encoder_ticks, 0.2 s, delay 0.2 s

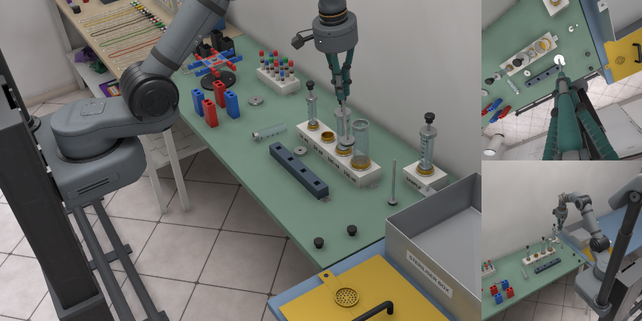R joints 27 -22 40 76 -19 70 -37, 660 -110 332, 8 0 -100, 21 -98 2, 7. Torso joints 923. Base. Camera -49 -1088 1069, 31 73 -60, 87 -48 -13
2352,1801,2507,2908,1833,2841,1629,7,923,0,0,2048

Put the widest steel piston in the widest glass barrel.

2273,1858,2582,2653,1765,3026,1421,0,923,0,0,2048
